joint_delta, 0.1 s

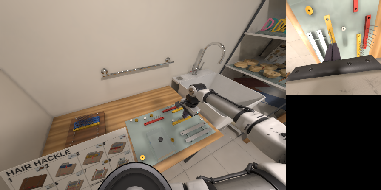R joints 99 103 -98 106 100 -79 -97, 578 -358 891, 1 -1 -100, 98 21 0, 2. Torso joints 619. Base. Camera 253 -15 1418, 74 -14 -66, -18 -98 0

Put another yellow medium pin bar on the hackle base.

R478517519578511502599498 B500500500
